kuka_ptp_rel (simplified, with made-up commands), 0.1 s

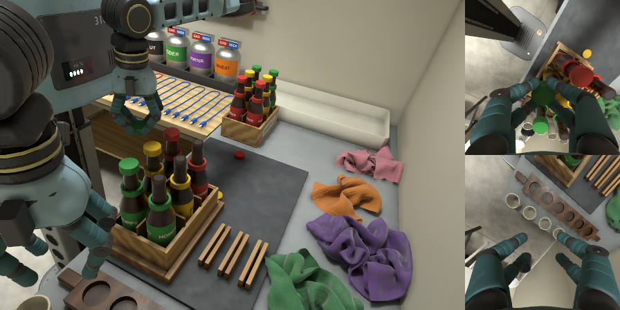R joints 96 74 -79 108 97 -105 -2, 430 -350 311, 0 0 -100, 81 59 0, 43, tips 18 -30 131, 19 29 131, -19 29 131, -19 -29 131. L joints 107 11 -90 119 -73 85 138, 271 -38 273, 0 1 -100, 86 51 0, 7, tips 20 12 129, 19 -11 130, -19 -13 130, -19 15 131. Torso joints 743. Base. Camera 651 -456 608, -28 76 -59, 90 42 11

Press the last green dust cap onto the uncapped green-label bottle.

R: GRIP(42.5)
L: PTP_REL {A1 -0.15, A2 -2.64, A3 -0.15, A4 -5.95, A5 -0.09, A6 0.88, A7 -3.20}
L: GRIP(0.0)
